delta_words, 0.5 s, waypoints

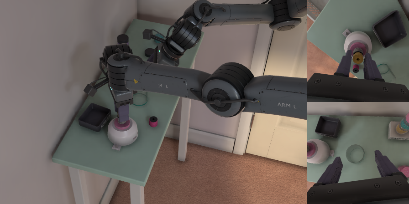R -16 997 1094, -56 83 2, 4 0 100, 80. L -87 994 936, 0 100 0, -32 0 95, 32. Base. Camera 1094, 0 71 70, 100 -1 0

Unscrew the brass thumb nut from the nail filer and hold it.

R right 0 L up 1 away 1 cw 66 B500500500
